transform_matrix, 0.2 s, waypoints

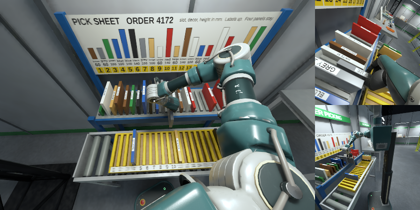R 476 -302 995, 21 -8 -97, -40 -92 -1, 4, tips 15 32 124, 16 58 125, 6 44 71, -10 41 63, -21 40 56. Base. Head -26 52. Camera 122 -38 1578, 55 -27 -79, -44 -90 0
matrix: 0.893 -0.400 0.208 0.476 -0.391 -0.917 -0.083 -0.302 0.224 -0.007 -0.975 0.995; gripper: 0.004; thumb: 0.015 0.032 0.124; index: 0.016 0.058 0.125; middle: 0.006 0.044 0.071; ring: -0.010 0.041 0.063; little: -0.021 0.040 0.056
base: 0.000 0.000 0.000
head: -0.455 0.909

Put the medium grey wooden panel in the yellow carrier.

matrix: 0.893 -0.400 0.206 0.465 -0.391 -0.917 -0.082 -0.298 0.222 -0.008 -0.975 1.021; gripper: 0.000; thumb: 0.020 0.070 0.105; index: 0.024 0.020 0.103; middle: 0.006 0.044 0.069; ring: -0.010 0.041 0.061; little: -0.021 0.040 0.054
head: -0.452 0.907
